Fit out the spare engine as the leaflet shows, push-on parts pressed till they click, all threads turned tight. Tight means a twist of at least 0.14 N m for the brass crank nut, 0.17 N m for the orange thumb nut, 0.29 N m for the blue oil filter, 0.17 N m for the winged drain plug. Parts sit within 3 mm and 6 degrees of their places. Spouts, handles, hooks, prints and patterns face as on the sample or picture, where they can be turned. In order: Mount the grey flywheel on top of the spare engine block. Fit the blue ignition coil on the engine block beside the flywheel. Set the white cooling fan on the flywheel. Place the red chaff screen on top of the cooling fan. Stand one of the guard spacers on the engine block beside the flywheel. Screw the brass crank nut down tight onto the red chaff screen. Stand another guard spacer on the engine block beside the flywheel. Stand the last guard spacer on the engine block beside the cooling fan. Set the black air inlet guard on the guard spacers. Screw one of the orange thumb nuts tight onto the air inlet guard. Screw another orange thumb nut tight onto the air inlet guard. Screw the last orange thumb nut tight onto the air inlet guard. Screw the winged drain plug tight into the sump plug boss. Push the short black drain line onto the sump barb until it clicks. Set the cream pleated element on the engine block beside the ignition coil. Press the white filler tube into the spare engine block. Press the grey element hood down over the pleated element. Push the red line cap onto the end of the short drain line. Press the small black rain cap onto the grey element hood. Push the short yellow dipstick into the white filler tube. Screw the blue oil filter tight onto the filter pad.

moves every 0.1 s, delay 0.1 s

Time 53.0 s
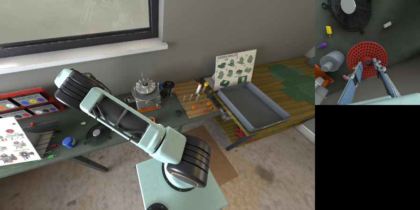C552 R390655375499598518400499496037e446554304

R500446501
R502447501
R512451503499501499500
R523456506
R536468510
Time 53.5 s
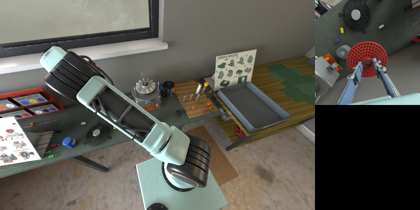C552 R393626376499599517400500496037e452540302

R546479512500500500500e521468494
R550486512
R550487513
R551487514
R551488513
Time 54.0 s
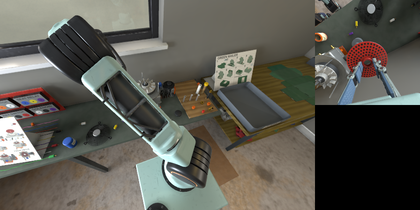C552 R418616382499599517400500496037e464524300

R550488512
R549488512
R551487514500501499500
R550487513
R550487513
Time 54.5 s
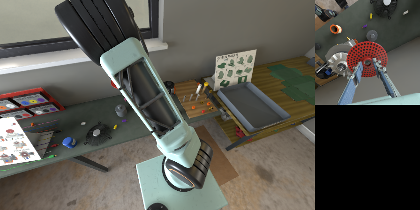C552 R445610389499598517400500497037e477514301

R551487513e519491501
R550488512
R548491512
R540505511
R527521507
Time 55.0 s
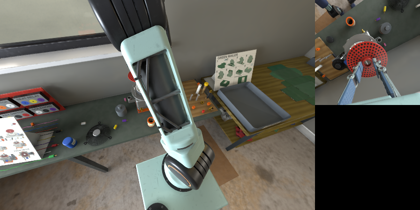C552 R472604396499598517400500497037e489508302

R513529504
R504528501
R500521500
R500514499
R500505500
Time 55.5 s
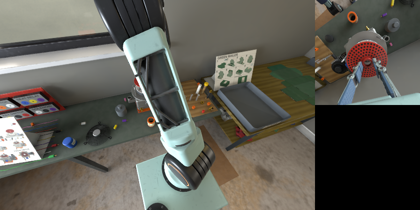C552 R478617397500599517400500497037e489511307

hold
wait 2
R499501500
R499503500
R500505500
R500506500
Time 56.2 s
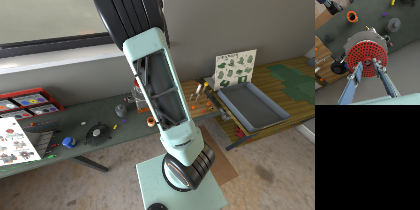C552 R477618397500599517400500497037e488511307

R500506500501500501500
R500506500
R500505500
R499505500
R499506500
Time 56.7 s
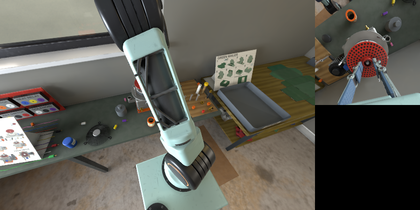C552 R477622398499598518400499497037e488512308

R500506500
R500506500
R500505500
R500504500
hold
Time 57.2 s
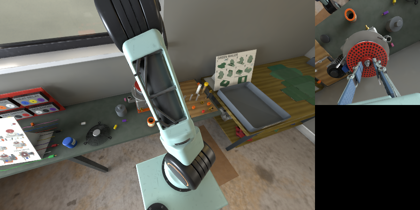C552 R477625397499598518400499497037e488513309

hold
R500500500
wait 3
R500500500500500500516
hold
hold
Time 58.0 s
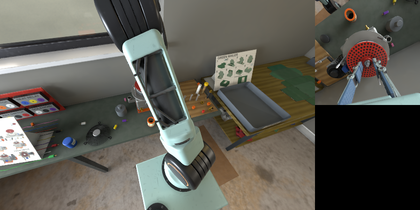C552 R477625398499598518400500497039e488513309

hold
hold
hold
R500494500
R500486500500500500488
R500472500500499500500
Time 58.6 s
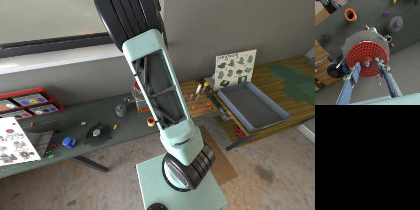C552 R477624397499598518400500497053e488512309

R503462500499497499500
R515460501498495499500
R531468502497493499500
R545487504497493499500
R551507504497493499500
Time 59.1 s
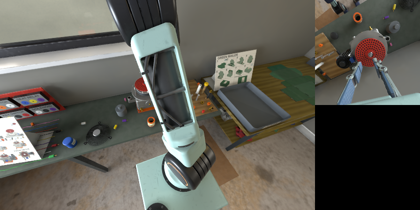C552 R486605398499599515401501488041e496507306

R552518503498493499500
R553520503498493499500
R552519503498494499500
R553520504498494498500
R553520504498494498500e514510520
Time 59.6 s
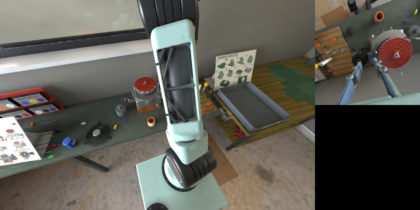C552 R515615400499599511403501476041e506510314

R552519504498494499500e515511520
R554519503498493499500
R552519503498493499500
R552519503498494499500
R553520503498494499500
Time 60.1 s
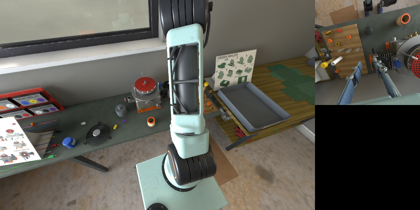C552 R544625402499600506407501464041e517517326

R553519504498494499500
R551518503498493499500
R552519503498493499500
R551521503498494499500
R541528503499494499500
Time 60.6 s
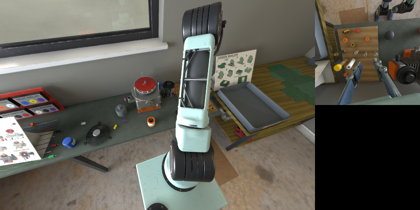C552 R570635403499600502411500454041e531526334

R530535502499495499500e518527516
R516536501499497500500e510524514
R504533501500498500500
R499524500
R499514500
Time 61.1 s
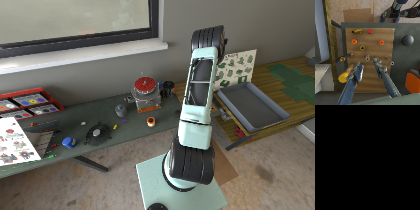C552 R583652404499600499415499447041e540539342

R500506500
R500502500
hold
hold
R500506500
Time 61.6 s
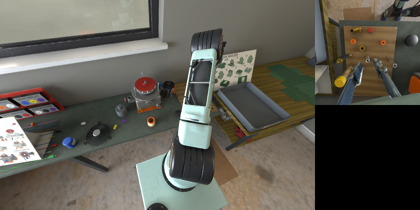C552 R583656404499600500415499447041e540541343

R500514500
R500521500
R500524500
R500520500
R500513500
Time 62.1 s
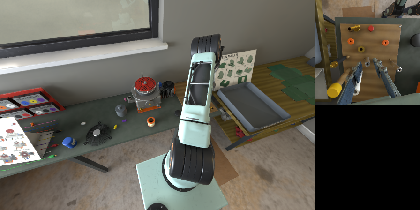C552 R583666404499600499415499447041e542545345

R500506501
hold
hold
hold
R500500500500500500460
hold
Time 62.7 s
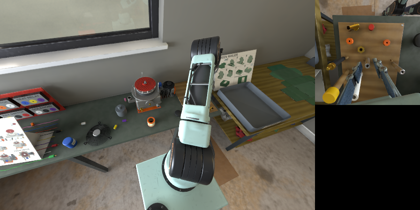C552 R583668404500600500415499447040e542548346

hold
hold
hold
hold
hold
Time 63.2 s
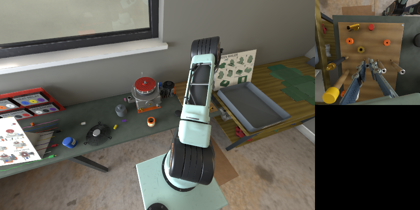C552 R583668404499600500415499447016e542548346

hold
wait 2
R500494500
R500485499
R500472499500499500500
R498461499500497500500
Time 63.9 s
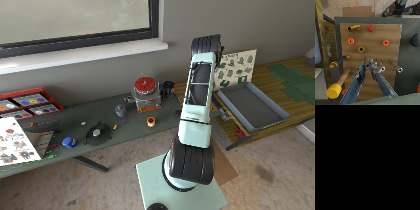C552 R583664404500600500416499446016e542546345

R487456498500494500500
R475458496499491500500
R463464495499489500500
R457469494499488500500e472473483
R454471493499488500500
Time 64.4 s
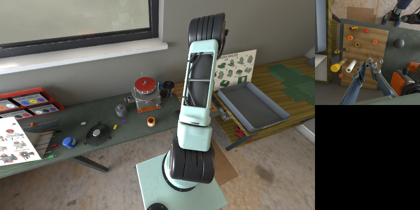C552 R571642402500600500425500434016e534530337

R453471494499489500500
R452471494499488500500
R453472494499488500500
R453472494500488501500
R453472493500489501500
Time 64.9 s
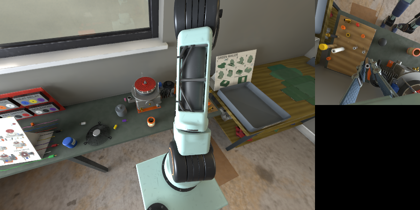C552 R545626399501600500441500419016e521517326

R453471493499488501500
R452471494499488500500
R454472494500489500500
R454472494500489500500
R455473494499489501500
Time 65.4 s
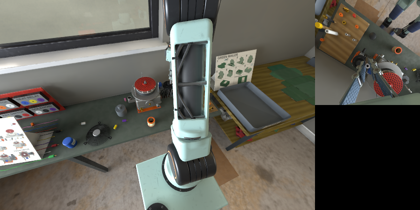C552 R520611395501600500460500408016e513509315

R456475494499489501500
R463486495500490500500
R473497496500493500500
R485506498
R496509500500499501500
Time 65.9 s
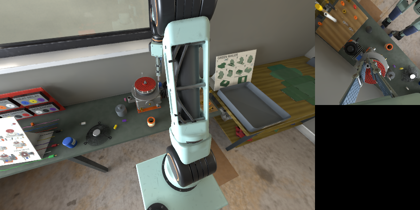C552 R500603393501600500477500403016e509506310

R500506500
R500502500
R500500500
hold
hold
R501502501
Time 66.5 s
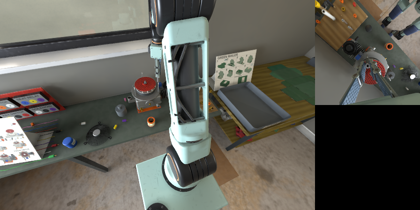C552 R500605393500600500477500403016e508507310

R501505501
R501506501
R501506500
R500506500
R500506500
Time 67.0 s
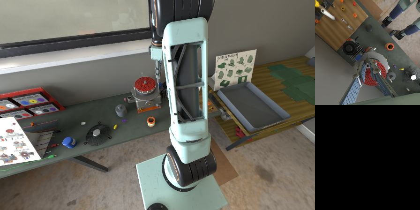C552 R500608393500600500477500403016e508507311

R500505500
R500504500
hold
R500500500
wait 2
R500504500
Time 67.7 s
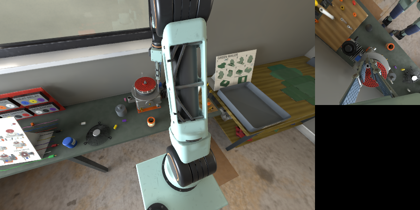C552 R500610393500600500477500403016e508508312

R500510500e495503504
R500520500
R500530500
R500535500
R500532500
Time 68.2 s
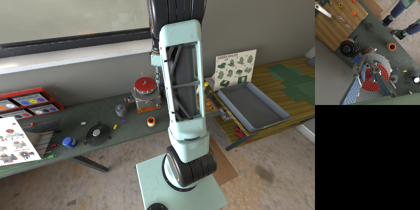C552 R500618393500600499477499403016e506510315

R500524500
R500515500500500500500
R500507500
hold
hold
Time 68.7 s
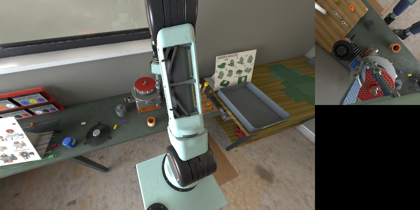C552 R500629393500600499477499403016e505513319

R500501500500500500516
hold
hold
hold
hold
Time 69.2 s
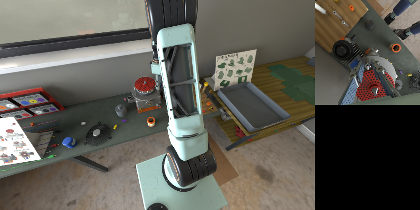C552 R500629393500600499477499403032e505513319

hold
R500494500
R500486500
R500473500
R502465500500500500518
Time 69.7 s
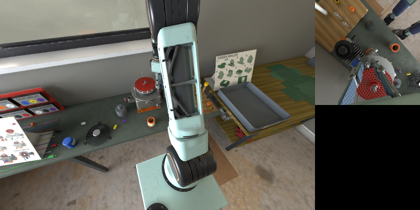C552 R500625393500600499477499403032e506512318

R515472501
R529488501
R540507502
R546520502
R547527501
